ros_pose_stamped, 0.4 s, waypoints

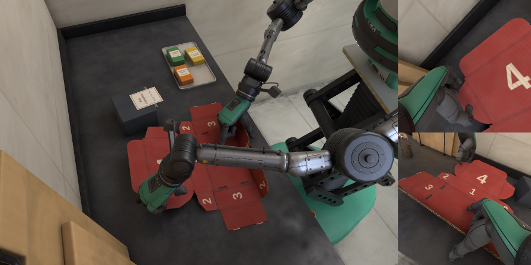R 444 62 11, -11 36 -93, 95 31 0, 72, tips 15 -13 123, 16 105 124, 6 44 74, -10 40 66, -21 39 59. L 668 230 38, -24 -3 -97, -97 -9 24, 35, tips 15 -12 111, 15 -81 112, 6 -43 74, -10 -40 66, -21 -39 60. Base. Camera 632 571 743, -9 -61 -79, -99 15 0
right_pose: {position: {x: 0.4438, y: 0.0623, z: 0.0112}, orientation: {x: -0.577, y: -0.794, z: -0.115, w: 0.154}}
right_gripper: {position: 0.0724}
right_thumb: {thumb_x: 0.0150, thumb_y: -0.0127, thumb_z: 0.1229}
right_index: {index_x: 0.0156, index_y: 0.1055, index_z: 0.1237}
right_middle: {middle_x: 0.0064, middle_y: 0.0440, middle_z: 0.0738}
right_ring: {ring_x: -0.0098, ring_y: 0.0398, ring_z: 0.0656}
right_little: {little_x: -0.0215, little_y: 0.0391, little_z: 0.0592}
left_pose: {position: {x: 0.6679, y: 0.2302, z: 0.0382}, orientation: {x: 0.733, y: -0.669, z: -0.080, w: 0.093}}
left_gripper: {position: 0.0349}
left_thumb: {thumb_x: 0.0151, thumb_y: -0.0123, thumb_z: 0.1113}
left_index: {index_x: 0.0148, index_y: -0.0812, index_z: 0.1123}
left_middle: {middle_x: 0.0058, middle_y: -0.0433, middle_z: 0.0745}
left_ring: {ring_x: -0.0100, ring_y: -0.0399, ring_z: 0.0661}
left_little: {little_x: -0.0213, little_y: -0.0386, little_z: 0.0596}
base: {forward: 0.0000, left: 0.0000, turn_left: 0.000}

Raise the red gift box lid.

right_pose: {position: {x: 0.4418, y: 0.0618, z: 0.0016}, orientation: {x: -0.580, y: -0.792, z: -0.098, w: 0.162}}
right_gripper: {position: 0.0696}
right_thumb: {thumb_x: 0.0146, thumb_y: -0.0120, thumb_z: 0.1235}
right_index: {index_x: 0.0137, index_y: 0.1039, index_z: 0.1235}
right_middle: {middle_x: 0.0064, middle_y: 0.0443, middle_z: 0.0732}
right_ring: {ring_x: -0.0098, ring_y: 0.0398, ring_z: 0.0658}
right_little: {little_x: -0.0210, little_y: 0.0392, little_z: 0.0583}
left_pose: {position: {x: 0.6497, y: 0.2303, z: 0.0305}, orientation: {x: 0.733, y: -0.669, z: -0.080, w: 0.094}}
left_gripper: {position: 0.0351}
left_thumb: {thumb_x: 0.0150, thumb_y: -0.0118, thumb_z: 0.1121}
left_index: {index_x: 0.0146, index_y: -0.0813, index_z: 0.1123}
left_middle: {middle_x: 0.0061, middle_y: -0.0437, middle_z: 0.0750}
left_ring: {ring_x: -0.0101, ring_y: -0.0399, ring_z: 0.0658}
left_little: {little_x: -0.0214, little_y: -0.0387, little_z: 0.0605}
